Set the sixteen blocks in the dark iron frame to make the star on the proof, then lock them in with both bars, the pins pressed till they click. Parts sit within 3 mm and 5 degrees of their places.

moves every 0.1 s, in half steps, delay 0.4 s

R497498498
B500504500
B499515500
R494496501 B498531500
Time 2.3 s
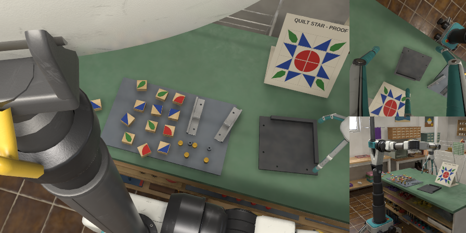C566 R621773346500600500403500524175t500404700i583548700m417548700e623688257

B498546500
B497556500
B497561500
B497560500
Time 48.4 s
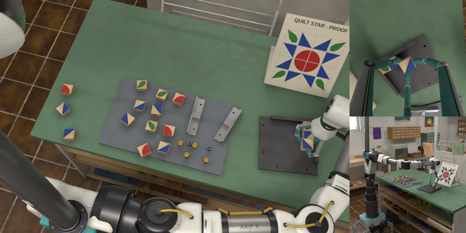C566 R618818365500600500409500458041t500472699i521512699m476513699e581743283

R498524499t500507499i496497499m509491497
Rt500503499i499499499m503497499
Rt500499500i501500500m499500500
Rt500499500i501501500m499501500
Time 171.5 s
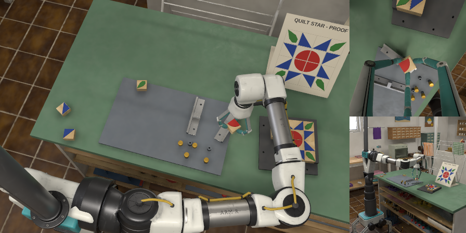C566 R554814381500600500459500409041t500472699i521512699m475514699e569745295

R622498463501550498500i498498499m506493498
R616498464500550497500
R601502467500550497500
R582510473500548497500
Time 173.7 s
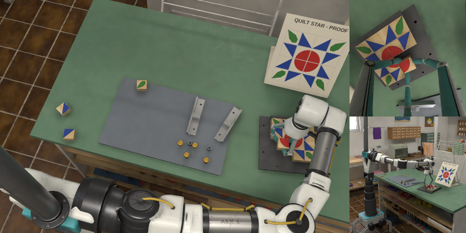C566 R598824368499600499409499458040t500473699i520511698m476514699e570743283

Rt500498500i502501500m498501500
hold
R498496499502500497500
R497494498506502485500i503502500
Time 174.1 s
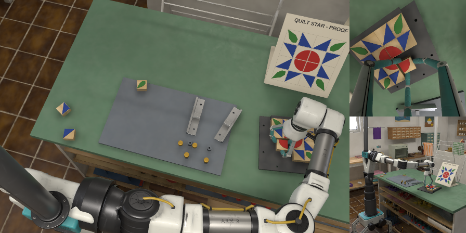C566 R598827368499600499409499458042t500471699i521512698m474515699e570744283

R492492497513502469500i504502501
R488490496518502459500
R485488494520498455500t500501501i499500501m502499500
R485490494522494457500t500503501i497498501m504498500
R488492496521486461500t500504500m504498500
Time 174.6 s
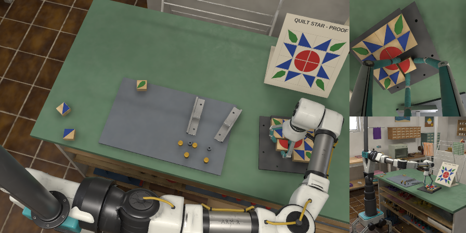C566 R598827368503600501409504458047t500470699i524514698m473515699e570743282

R500494497517476470500i496498499m504498499
R512496501511468481500t500507498i490495497m509495498
R520498503506474492500t500501500i497499499m502499500
R522498504502484497500t500499501i503501501m498501501
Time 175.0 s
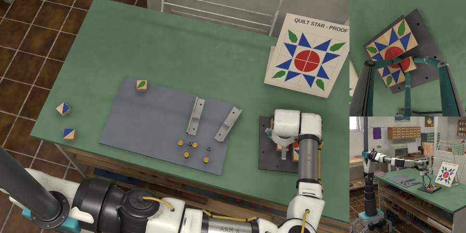C566 R598826368527595512414530459043t500472700i524514700m475514699e569738273

R516498505i504502501m496502501
R510498503
hold
Ri500499500m500499500
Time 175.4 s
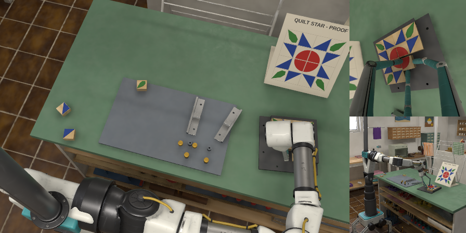C566 R601825369535591523424542450035t500476699i520513699m480512699e568734266

Rm501499500
Ri499498500
Rm501498500
Ri498498500m502498500
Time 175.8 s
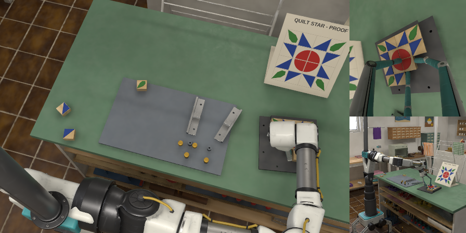C566 R603825369534591524425542448042t500474700i524514700m477514700e568734266

R494494495t500497500i501500500m498500500
R486490489i502500500
R478470486t500495500i504501500m496501500
R476444489t500494500i505503500m495503500e497494480
R455430497499498502500
R420436504495496504500t500498500
R385458507492494504500
R366476510491492506500
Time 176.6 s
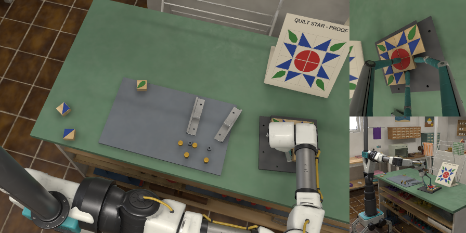C566 R601824368535591524425542449046t500470700i526514700m474514700e567733265

R357488512491492506500
R356494511492492507500
R354496509492492507500
R352496508492492507500
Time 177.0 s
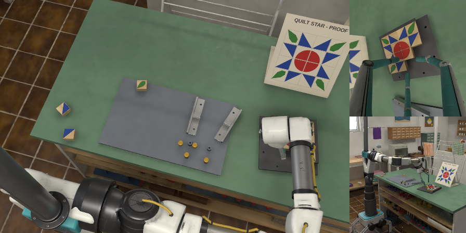C566 R591815368533592523426540447055t500466700i530517700m470517700e567733264

R352496508492492507500
R354496509492492507500
R355498508492492507500
R355496508492492507500e501534593
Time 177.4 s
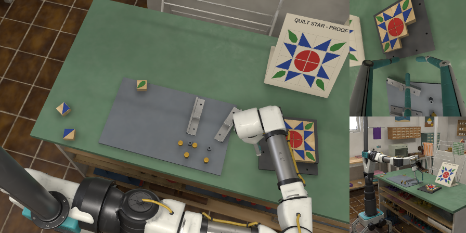C566 R568813370529593520427536442055t500466700i530517700m470517700e568735269

R354496509494492505500
R354496509494492505500
R354498509492492507500
R354498509492492507500
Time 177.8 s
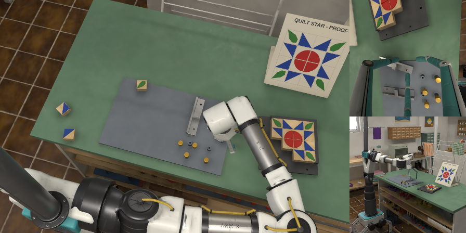C566 R544813371525595518429531437056t500466700i530517700m470517700e570741281

R354496509492492507500
R354496509494492505500e455538636
R354496509494492505500e448514638
R354496509492492507500e442484639
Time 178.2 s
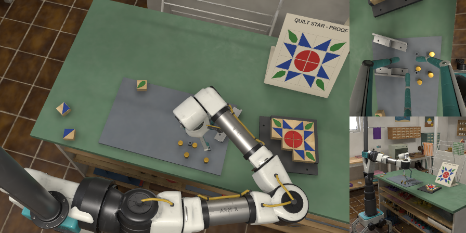C566 R521813372522596515431526433056t500466700i530517700m470517700e569748300

R355496508492492507500e435466636
R355496508492492507500e427454633
R355498508495492506500e419460624
R355498508495492506500e407478616
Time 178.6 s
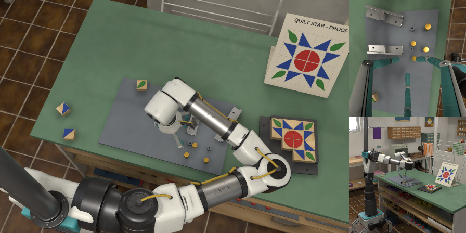C566 R497813374518598513433521429056t500466700i530517700m470517700e561755323

R354498507494492508500e402480606
R355496508494492508500e395478599
R355498508494492508500e392484589
R355496508494492508500e389496580
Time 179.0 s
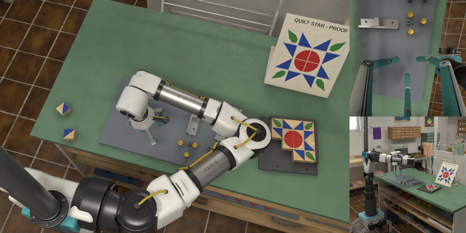C566 R474813375514599510436517425055t500466700i530517700m470517700e549749347

R355498508494492508500
R355498508494492508500
R355498508495492506500
R355498508497492508500
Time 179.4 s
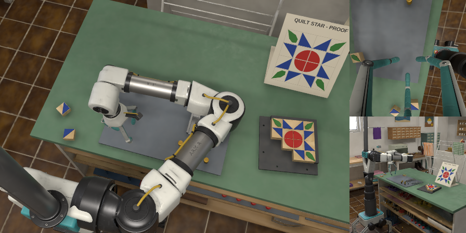C566 R450813376510599507439512422055t500466700i530517700m470517700e531745365

R357498509497492508500
R361498507496492509500
R378506507496492509500
R405518504497492508500
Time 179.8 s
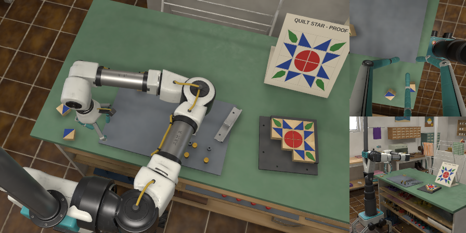C566 R427813378507600503442507419055t500466700i530517700m470517700e510746376

R436524503498494506500
R464524501
R483516500
hold
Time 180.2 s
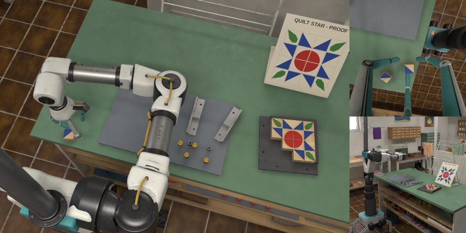C566 R404813379503600501445502416056t500466700i530517700m470517700e491748382

R498502499
hold
hold
hold
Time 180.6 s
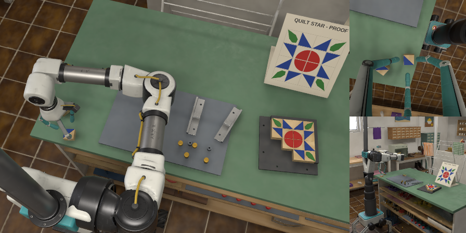C566 R396817379500600499447500415056t500466700i530517700m470517700e484751382

hold
hold
R496498499
hold
hold
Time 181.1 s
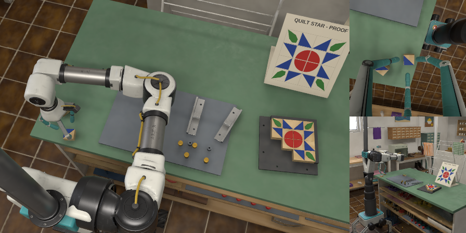C566 R396818379500600500447500415056t500466700i530517700m470517700e485751382

hold
R498500499
hold
R498512496
R500530493500498500500
R499550492
R499558492
R499554494t500506500i494497500m505497500
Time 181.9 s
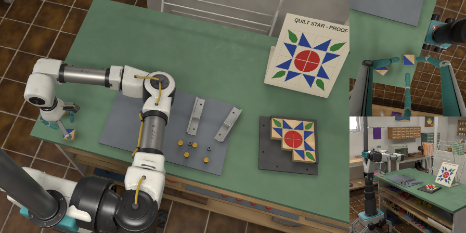C566 R396818379500600500447500415056t500466700i530517700m470517700e484751382

R500542497t500511500i490494500m510494500
R498526499t500502499i496498499m504498499
Rt500505498i492495497m507496497
Rt500508497i490492496m508496497
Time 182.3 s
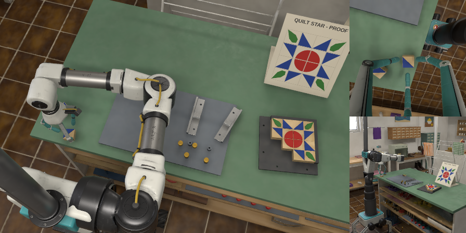C566 R396824378500600500448500414056t500466700i530517700m470517700e485754382

Rt500510498i490492497m510495497
Rt500510498i489491497m510494498
Rt500510498i488490496m511494497
R498496499t500509498i489490497m509494498
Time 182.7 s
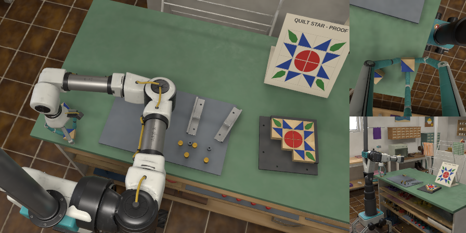C566 R396830378500600500448500414043t500471699i524515699m477513699e485757381

R498478499t500508498i490491497m508495498
R501456498t500507499i491492498m507496499
R515428496i492492498m506496499
R539414494
R575422489t500507499m505497498
R611446485i492493498
